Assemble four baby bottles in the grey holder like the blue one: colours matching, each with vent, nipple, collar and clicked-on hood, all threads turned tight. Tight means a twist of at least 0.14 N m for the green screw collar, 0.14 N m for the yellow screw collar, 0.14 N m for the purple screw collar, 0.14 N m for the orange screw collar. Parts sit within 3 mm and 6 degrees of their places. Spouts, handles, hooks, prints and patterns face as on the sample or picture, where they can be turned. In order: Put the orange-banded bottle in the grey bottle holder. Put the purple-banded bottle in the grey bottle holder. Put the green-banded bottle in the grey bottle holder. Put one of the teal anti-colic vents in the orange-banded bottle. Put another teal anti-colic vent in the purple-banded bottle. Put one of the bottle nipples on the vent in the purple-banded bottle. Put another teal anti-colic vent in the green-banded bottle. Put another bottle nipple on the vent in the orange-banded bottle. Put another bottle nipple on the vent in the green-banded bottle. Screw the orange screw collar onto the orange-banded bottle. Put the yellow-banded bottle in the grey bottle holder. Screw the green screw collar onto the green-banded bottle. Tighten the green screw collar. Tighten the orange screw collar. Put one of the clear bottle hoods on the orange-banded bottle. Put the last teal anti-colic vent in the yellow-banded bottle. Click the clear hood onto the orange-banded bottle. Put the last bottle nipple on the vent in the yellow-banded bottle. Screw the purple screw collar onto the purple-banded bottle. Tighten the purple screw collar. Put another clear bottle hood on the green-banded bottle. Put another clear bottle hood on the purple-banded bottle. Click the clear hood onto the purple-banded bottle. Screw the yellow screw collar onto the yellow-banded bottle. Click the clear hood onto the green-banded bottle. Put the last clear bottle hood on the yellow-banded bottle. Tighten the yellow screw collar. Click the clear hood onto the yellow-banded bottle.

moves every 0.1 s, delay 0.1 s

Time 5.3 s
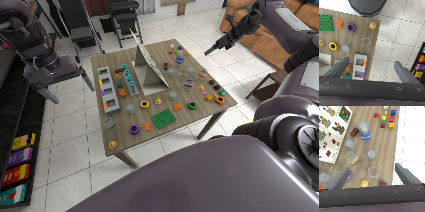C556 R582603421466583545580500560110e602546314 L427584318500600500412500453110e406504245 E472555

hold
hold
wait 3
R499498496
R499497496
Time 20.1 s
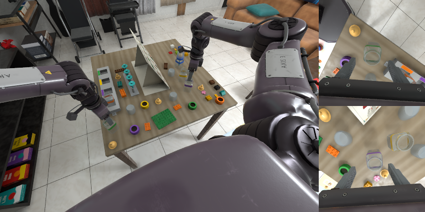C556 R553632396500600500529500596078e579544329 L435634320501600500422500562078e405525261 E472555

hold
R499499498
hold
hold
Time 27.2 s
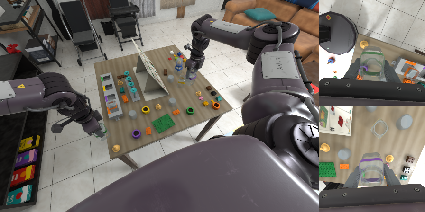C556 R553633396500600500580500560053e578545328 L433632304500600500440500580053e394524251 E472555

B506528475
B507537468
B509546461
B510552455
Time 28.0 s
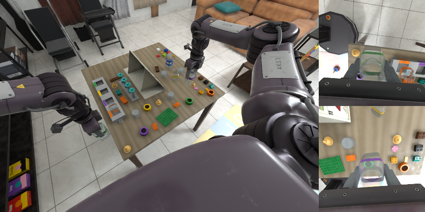C556 R553633397500600500580500560053e577545327 L433632304500600500440500580053e392524253 E472555

B515566442
B514565443
B513562446
B513558450
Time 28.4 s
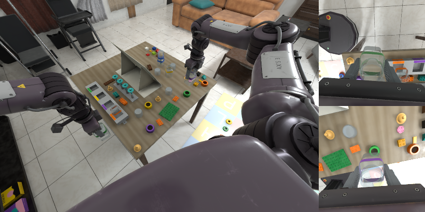C556 R553633397500600500580500560053e578545327 L433632304500600500440500580053e393524253 E472555

B512552454
B510546458
B508539465
B506532472
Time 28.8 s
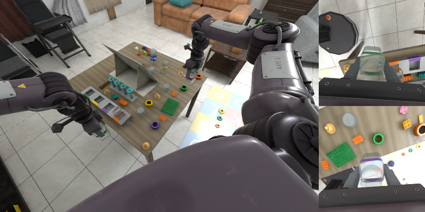C556 R554633397500600500580500560053e579545328 L433633304500600500440500580053e395524252 E472555

B504523480
B502513489
hold
hold
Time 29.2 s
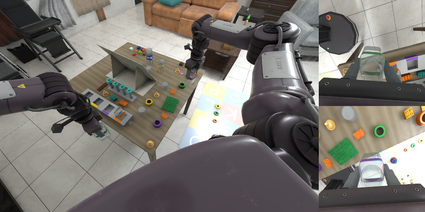C556 R554632397500600500580500560053e580545330 L434632304500600500440500580053e397524252 E472555

B500500500
B501503497
B503507493
B505513488
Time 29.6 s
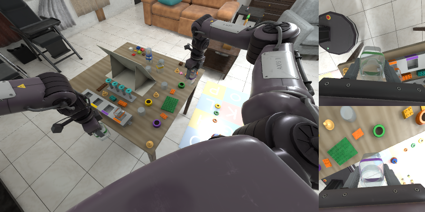C556 R553633396500600500580500560053e578545329 L433632304499600500440500580053e394524251 E472555

B507519483
B509524477
B512529471
B514533466
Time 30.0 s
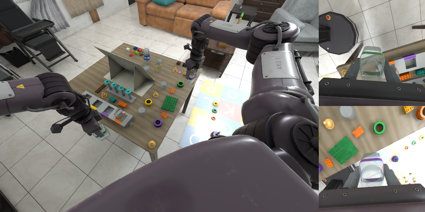C556 R553633397500600500580500560053e578545328 L432632304500600500440500580053e393524252 E472555

B516538461
B519543456
B521547452
B522551449
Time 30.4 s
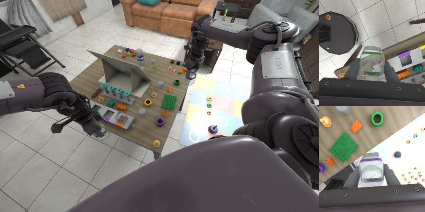C556 R553633397500600500580500560053e577545328 L432632304500600500440500580053e392524253 E472555

B523554445
B525557442
B527560439
B528562437
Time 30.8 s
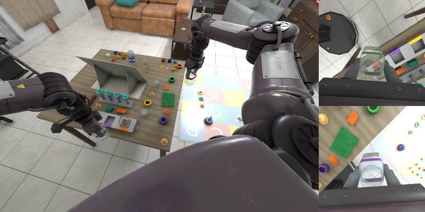C556 R553633397500600500580500560053e577545328 L433632304500600500440500580053e392524254 E472555

B529563435
B530564434
B530565433
B530566432
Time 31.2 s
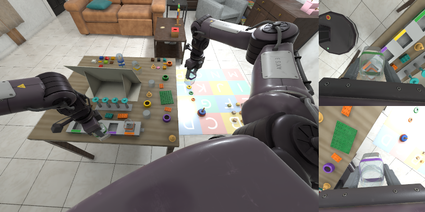C556 R553633397500600500580500560053e578545327 L433632304500600500440500580053e392524254 E472555

B529565433
B529564434
B529564435
B528562436
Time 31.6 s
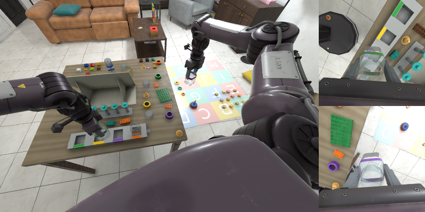C556 R553633397500600500580500560053e578545328 L433632304500600500440500580053e393524254 E472555

B527560439
B526557442
B524554445
B522551448
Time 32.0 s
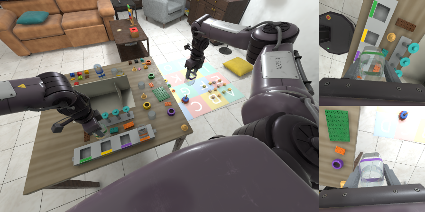C556 R553633397500600500580500560053e578545328 L433632304500600500440500580053e394524254 E472555

B520547451
B519543455
B517539461
B514535466
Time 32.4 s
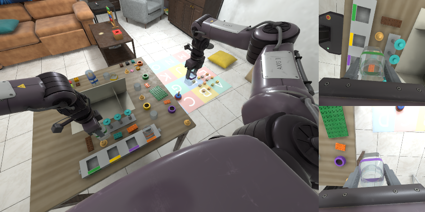C556 R553633397500600500580500560053e579545328 L433632304500600500440500580053e394524253 E472555

B512529471
B510524475
B507519481
B505513487
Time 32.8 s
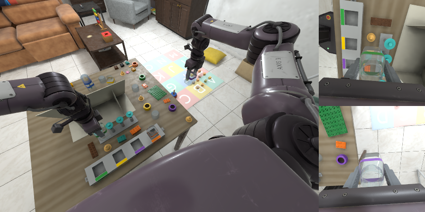C556 R553633397500600500580500560053e580545329 L433632304500600500440500580053e396524252 E472555

B503507493
hold
hold
hold
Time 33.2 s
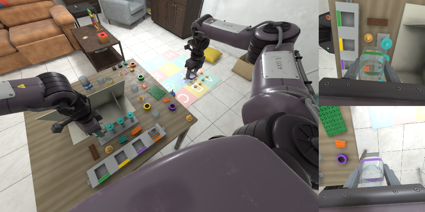C556 R553633397500600500580500560053e580545329 L433632304500600500440500580053e396524251 E472555

hold
hold
R493498491 L493498491
R486497482e506496497 L486497481
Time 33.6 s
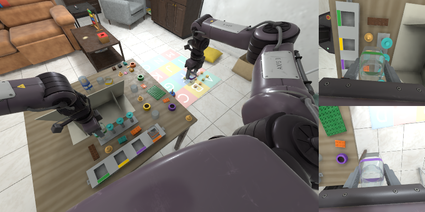C556 R553633396500600500580500560053e580545329 L433632304500600500440500580053e394524250 E472555

R476495469e510493495 L476495467e477504468
R466495457e511494494 L468493455e471508453
R461495451e507492495 L462492450e470514443
R460495450e501493498 L460493449e475516438
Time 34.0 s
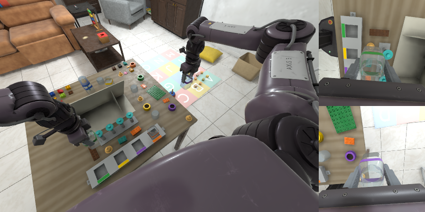C556 R541631382500600500580500560053e586542325 L421630288500600501440499580053e382527229 E472555

R459496451e497496501 L462497450
R460497452e493493503 L466502454499499500500
R461496452e485490506 L477508468
R461496452e482492508 L488512483e497514483
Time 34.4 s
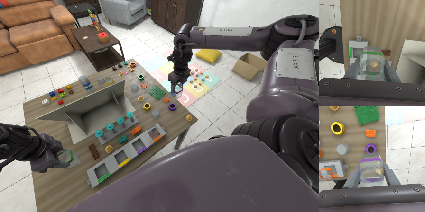C556 R523630361501600500580499560053e584539327 L406630269501600501440500580053e378534205 E472555

R461497452e478495509 L495509493
R460497452e471489510 L499503498500500501500
R461495452e466485509
R461495451e463490509
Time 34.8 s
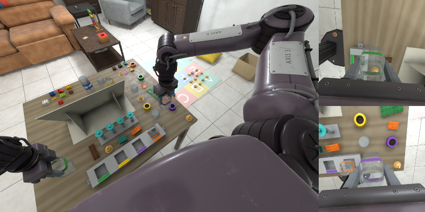C556 R506629340501600500580499560053e572534331 L404633266500600500440500580053e377537203 E472555

R461496451e458496509 L500499499
R460497452e452491506
R461502452e447489502
R463509453e446498500
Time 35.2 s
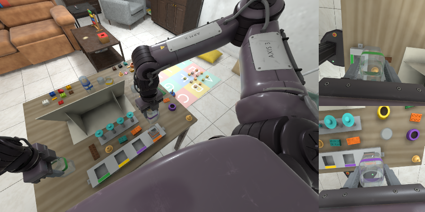C556 R488628319501600500580499560053e551530333 L404633266500600500440499580053e377537203 E472555

R466522458e446513499
R471535465500500501500e449523497
R480546475e461533498 L502499500
R489550485e474539499
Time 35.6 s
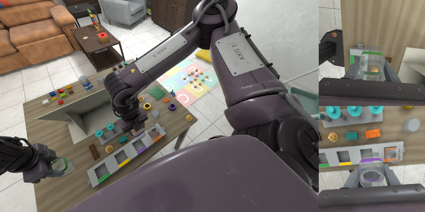C556 R474639302501600500580499560053e530539333 L404633266500600500440500580053e378537203 E472555

R496541493
R501527498
R502512500
hold
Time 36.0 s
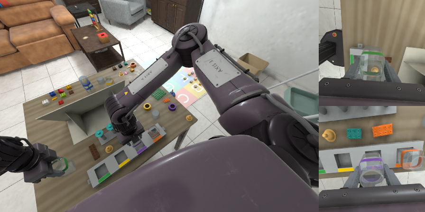C556 R472656299500600500580500560053e526549332 L404633266500600500440500580053e378537203 E472555

hold
hold
hold
hold
R502500500 L502499500
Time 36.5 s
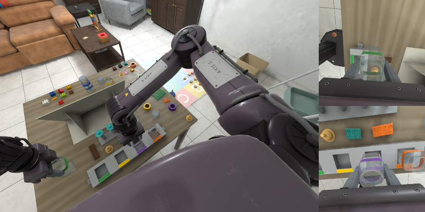C556 R471656299500600500580500560053e526549332 L404633266500600500440500580053e378537203 E472555

R503500501 L503499501
hold
R502499500
R502499500
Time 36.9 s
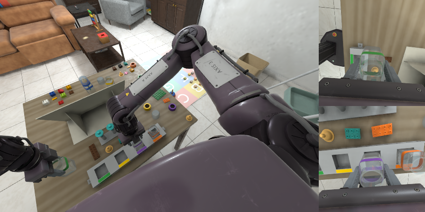C556 R472656300500600500580500560053e526549332 L404633267500600500440500580053e378537204 E472555

hold
R502500500
R503504500
R504508500
R503510500
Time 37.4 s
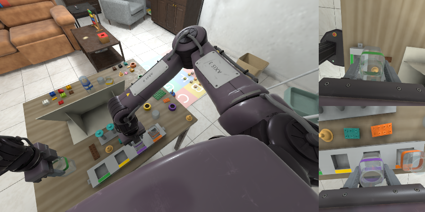C556 R473658300500600500580500560053e527550332 L404633267500600500440500580053e378537204 E472555

R502511500
R501512500
R501512499
R501510499
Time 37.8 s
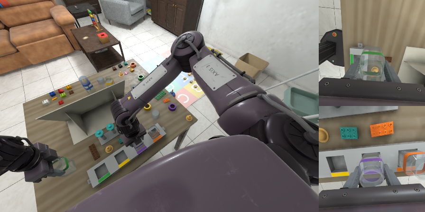C556 R473663300500600500580500560053e526553332 L404633267500600500440500580053e378537204 E472555

R502508500
R501504500
hold
hold
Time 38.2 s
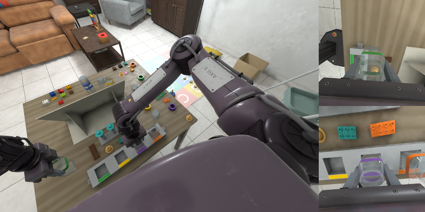C556 R473665300500600500580500560053e525555332 L404633267500600500440499580053e377537204 E472555

hold
R501500500500500500521
hold
hold
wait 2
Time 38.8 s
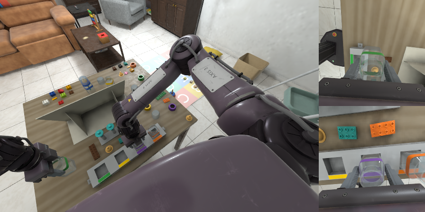C556 R473666300500600500580500560074e525555332 L404633267500600500440500580053e378537204 E472555

hold
hold
R501494499 L506502499
R501487499500500500462 L512508499
R501475500500499500500 L522518500e498509518
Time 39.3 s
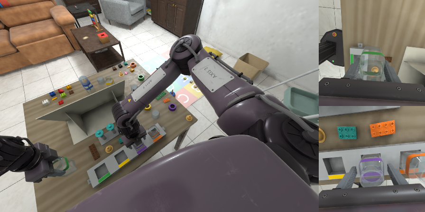C556 R473664300500600500580500560074e526553332 L406634267500600500440499580053e377537206 E472555

R502462500500497500500e507475502 L533529500e498518529
R498460509500490500500e508470501 L540535499e499524536
R494467522500479500500e507472499 L542535500e501525539
R489478535500470500500 L535529500500500499500
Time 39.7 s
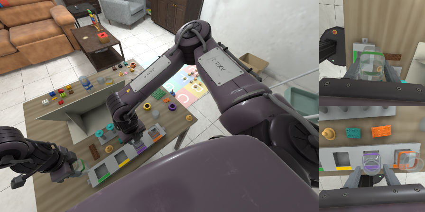C556 R472649303500600500572500569038e529541333 L420647267499600500440500580053e377546220 E472555

R485488544500466500500 L524520500
R483495549500466500500 L513510499
R483498550500465500500 L505503499
R483502547500465500500
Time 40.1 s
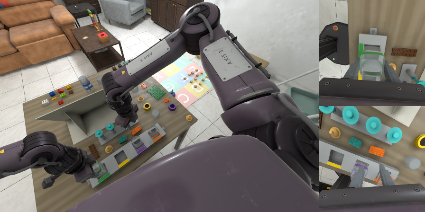C556 R465644323500600500530500595036e527536331 L429655267500600500440500580053e378549227 E472555

R484506545501467500500
R489510533501476500500e484510496
R495513518500489501500e490515499
R499511507e495512500
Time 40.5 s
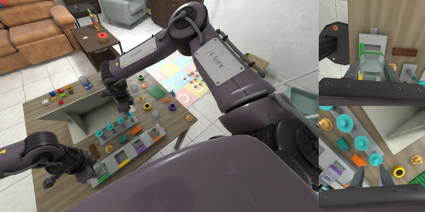C556 R458648340501600500489500599036e522539329 L429655267501600500440500580053e379549227 E472555

Re498506500
R502500499501500500500
L501499499
hold
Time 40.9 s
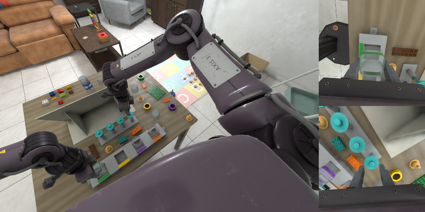C556 R458650341500600500488500599036e521540329 L429655267500600500440500580053e378549226 E472555

hold
R501503499 L501504500
R501508499 L501508500
R501513499 L501511499500499501500
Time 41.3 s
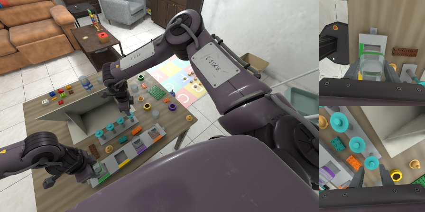C556 R458651341500600500488500599036e520541329 L429657267500600500440500580053e378550227 E472555

R501514500 L501512499
R501512499 L501511500
R501509499e499512501 L501511500
L502510499
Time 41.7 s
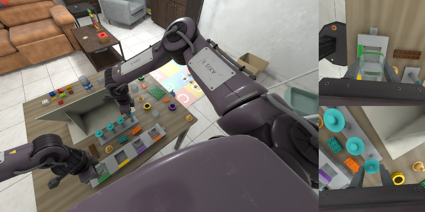C556 R458657341500600500488500599036e519545329 L429662267500600500439500579053e379553229 E472555

R502501500 L501508499
L501505500
hold
hold
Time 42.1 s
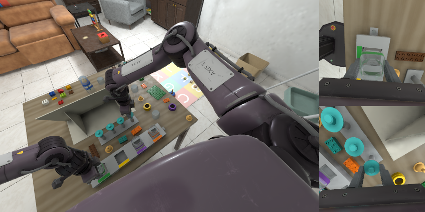C556 R458657341500600501489500599036e520546329 L429665267500600500439500579053e379555230 E472555

R502499499500500500476
hold
hold
hold
hold
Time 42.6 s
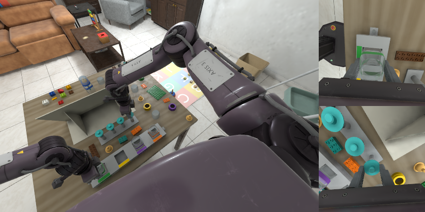C556 R458657341500600500488500599022e520546329 L429665267500600500439500579053e379555230 E472555

hold
hold
hold
L501500499500500500521
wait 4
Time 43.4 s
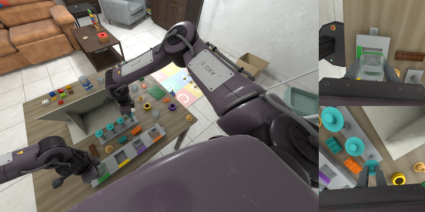C556 R458657341500600500489500599015e520546329 L429665267500600500439500579064e379555229 E472555

hold
R501494500 L501495499
R501484500500502500500 L501487499
R502470498500504500500 L502476500500501500462
